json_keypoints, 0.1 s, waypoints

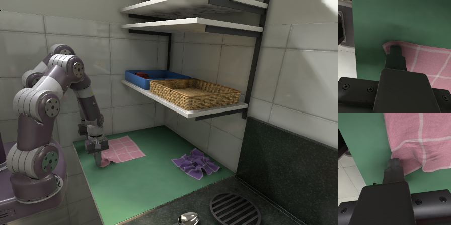R 292 31 853, 2 1 -100, 100 3 2, 0. L 295 236 853, 1 0 -100, 100 2 1, 0. Base. Camera 99 -836 1415, 53 79 -33, 84 -54 6
{"right": {"points": [289.4, 30.5, 973.1, 282.1, 31.2, 852.9, 302.1, 31.7, 853.4]}, "left": {"points": [294.0, 236.1, 973.3, 304.7, 235.9, 853.4, 284.7, 235.4, 853.2]}, "base": [0.0, 0.0, 0.000]}

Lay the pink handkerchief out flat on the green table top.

{"right": {"points": [261.7, 27.3, 970.5, 252.4, 26.6, 850.5, 272.4, 26.9, 850.6]}, "left": {"points": [277.0, 237.4, 971.6, 285.7, 237.1, 851.5, 265.7, 236.9, 851.7]}, "base": [-0.2, 0.3, 0.000]}
